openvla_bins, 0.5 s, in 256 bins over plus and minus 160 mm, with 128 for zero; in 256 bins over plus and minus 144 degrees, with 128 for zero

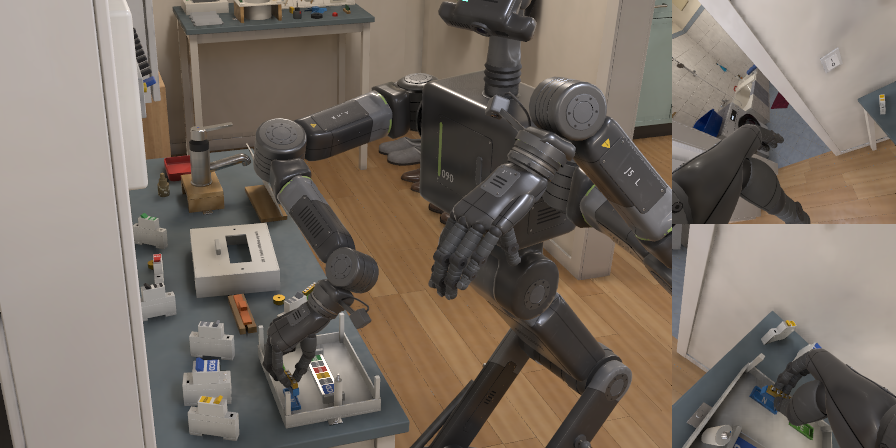R -79 266 1551, -6 87 49, -95 10 -30, 3, tips 14 37 124, 23 54 124, 7 56 124, -10 43 56, -22 42 51. L 174 55 1102, 0 89 45, 86 -23 46, 96, tips 15 12 123, 21 -106 124, 4 -106 125, -13 -107 122, -28 -104 102. Base. Camera 991, 1 -89 -45

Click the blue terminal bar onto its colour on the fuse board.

128 133 130 128 128 128 0 128 128 128 127 127 128 128 128 128 128 128 128 128 128 128 128 128 128 128 128 128 255 128 128 128 128 128 128 128 128 128 128 128 128 128 128 128 128 128 128
